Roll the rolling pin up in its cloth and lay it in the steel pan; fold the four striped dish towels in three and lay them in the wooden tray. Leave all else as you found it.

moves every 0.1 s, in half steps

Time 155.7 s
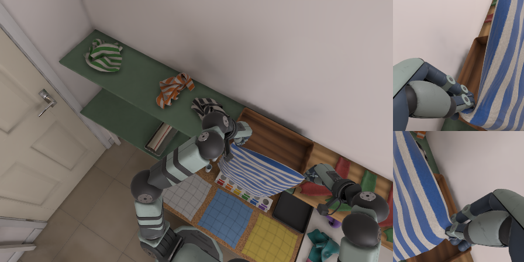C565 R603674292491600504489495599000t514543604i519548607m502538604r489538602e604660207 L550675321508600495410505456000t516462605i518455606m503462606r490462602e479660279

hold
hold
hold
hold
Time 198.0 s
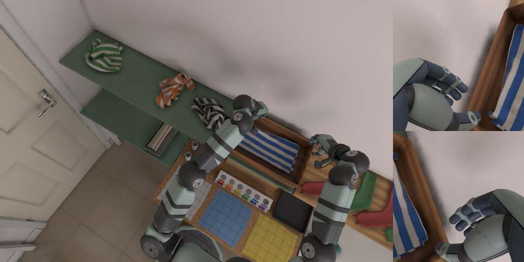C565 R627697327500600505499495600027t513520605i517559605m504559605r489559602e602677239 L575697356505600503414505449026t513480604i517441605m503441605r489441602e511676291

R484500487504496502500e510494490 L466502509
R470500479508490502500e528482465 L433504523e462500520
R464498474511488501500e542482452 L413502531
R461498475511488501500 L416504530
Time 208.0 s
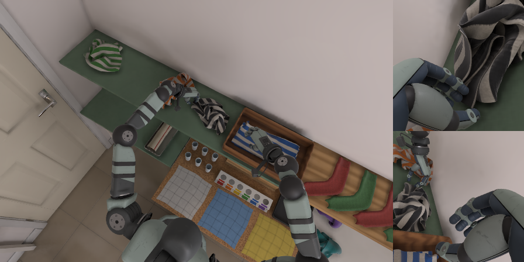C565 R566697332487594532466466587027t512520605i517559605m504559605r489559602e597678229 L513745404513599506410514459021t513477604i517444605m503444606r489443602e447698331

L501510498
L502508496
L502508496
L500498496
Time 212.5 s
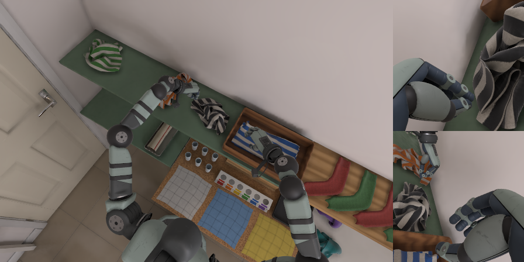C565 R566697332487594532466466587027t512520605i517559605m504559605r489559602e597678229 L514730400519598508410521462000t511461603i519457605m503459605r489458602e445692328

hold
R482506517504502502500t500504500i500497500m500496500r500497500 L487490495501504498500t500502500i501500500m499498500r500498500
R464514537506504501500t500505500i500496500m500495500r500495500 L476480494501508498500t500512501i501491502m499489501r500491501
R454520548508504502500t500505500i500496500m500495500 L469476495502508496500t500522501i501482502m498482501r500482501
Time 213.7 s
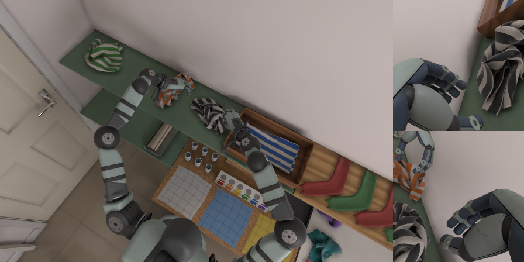C565 R544709360486589543473454585012t513528604i518552605m504553605r489554602e586681251 L499720396528596506406528480038t512486604i518436606m503435605r489435602e434690326

R471530550504502500500 L475490475500514496500
R473530549 L475488475501514494500
R475530550504502502500 L473490474501512494500
R473532549 L471488473500512496500
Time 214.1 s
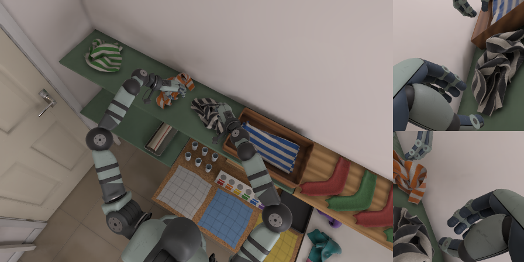C565 R539715370486588545474453584015t513526604i518553605m504554605r489554602e579686262 L494718393532595504406532487037t513485605i517436606m504435605r489435602e428690324

R474530548503502499500 L473488474500514496500
R473530549503502499500 L475488475501514494500
R473532549504502500500 L473490474501512494500
R473532549504502502500 L473490474500512496500
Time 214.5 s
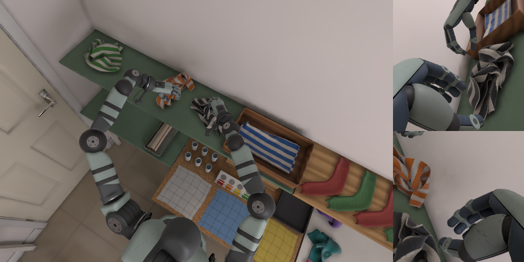C565 R532723383487587547475451584015t513526604i518553605m504554605r489554602e569692271 L488716388536593501407536497037t513485605i517436606m504435605r489435602e423691322

R476528544504502502500 L477490476500512496500
R484516525 L486492483
L496496491
R503498495
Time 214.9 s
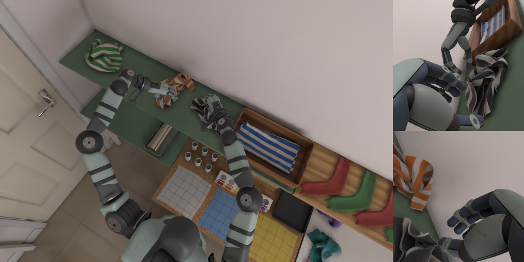C565 R529726389486587548476450583015t513526604i518553605m504554605r489554602e562697276 L485715386538593499407538502037t513485605i517436606m504435605r489435602e420691321

hold
hold
hold
R495506504
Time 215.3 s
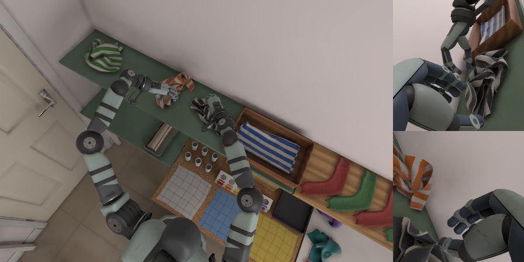C565 R529726389486586548476450583015t513526604i518553605m504554605r489554602e562697276 L485715385538593499407538502037t513485605i517436606m504435605r489435602e420691321

R493512512
R491514516
R491514513
R494516508
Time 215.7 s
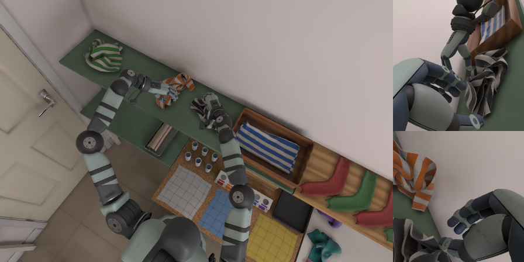C565 R527729393486587548476450583015t513526604i518553605m504554605r489554602e556701279 L485715386538593499407538501037t513485605i517436606m504435605r489435602e420691321

R495520504
R497522501
R500522500
R501526498
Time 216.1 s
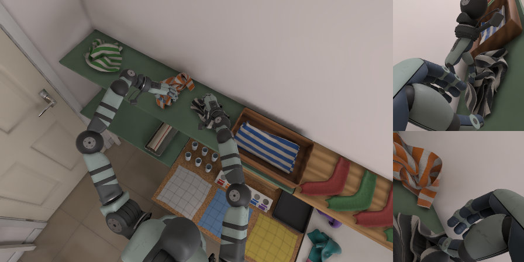C565 R526734394486587548476450583015t513526604i518553605m504554605r489554602e554705280 L485715385538593499407538502037t513485605i517436606m504435605r489435602e420691321

R500524496
R500514496
hold
hold
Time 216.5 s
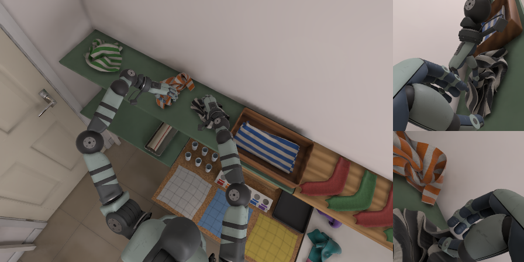C565 R526737395486586548476450583015t513526604i518553605m504554605r489554602e554707281 L485715385538593499407538502037t513485605i517436606m504435605r489435602e420691321

hold
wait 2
R503498490
hold
hold
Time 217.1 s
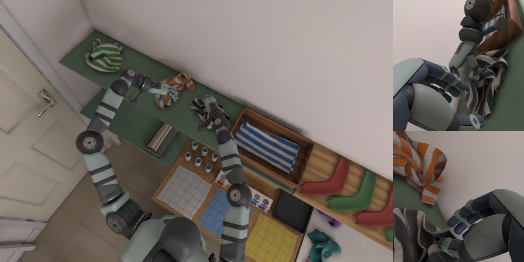C565 R526737394486586548476450583015t513526604i518553605m504554605r489554602e555706281 L485715385538593499407538502037t513485605i517436606m504435605r489435602e420691321

R502498492
hold
hold
R500500496t500503500i500497500m500497500r500497500
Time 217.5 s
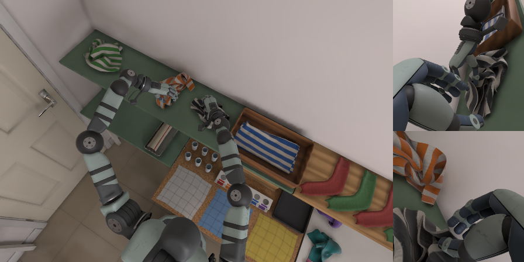C565 R526737394486586548476450583015t513526604i518553605m504554605r489554602e556706281 L485715385538593499407538502037t513485605i517436606m504435605r489435602e420691321

R501502498t500505500i500496500m500496500r500495500
Ri500496500m500496500r500495500
R501500494t500504500i500496500m500496500r500495500
Rt500504500i500496500m500496500r500495500
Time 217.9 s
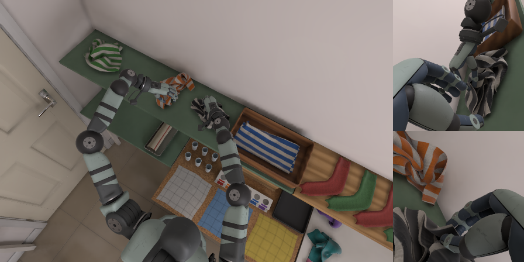C565 R526737395486587548476450583006t513530604i518549605m504549605r489549602e555707281 L485715386538593499407538502037t513485605i517436606m504435605r489435602e420691321

Rt500504500i500495500m500496500r500495500
Rt500504500i500495500m500495500r500495500
Rt500504500i500495500m500495500r500495500
Rt500505500i500494499m500495500r500494500
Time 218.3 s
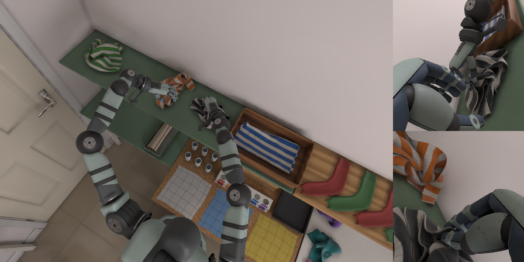C565 R526737395486586548476450583000t513533605i518545606m504543605r489542602e555707281 L485715385538593499407538502037t513485605i517436606m504435605r489435602e420691321

Rt500506499i500493498m500495500
Rt500508499m500495500
Rt501515495i499490497m500496498
Rt503527488i497484493m501493495
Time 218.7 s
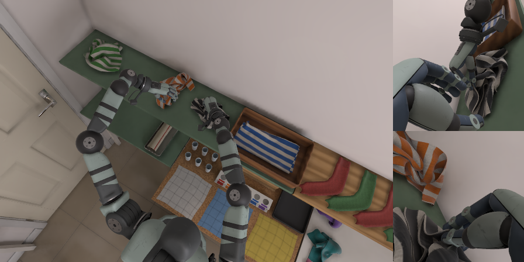C565 R526737395486586548476450583000t512534606i519543606m503541606r489538602e555707281 L485715385538593499407538502037t513485605i517436606m504435605r489435602e420691321

Rt505538481i496478489m501489493
hold
hold
hold
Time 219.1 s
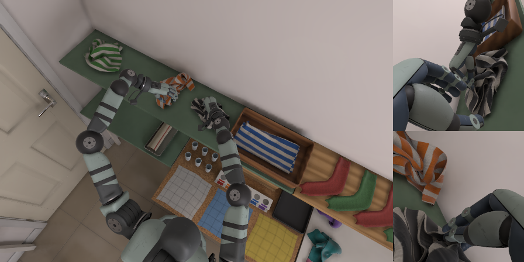C565 R526737395486586548476450583000t511537605i519541605m504542606r489538602e555707281 L485715385538593499407538502037t513485605i517436606m504435605r489435602e420691321

R502482492
R502466488
R501458485
R502458483
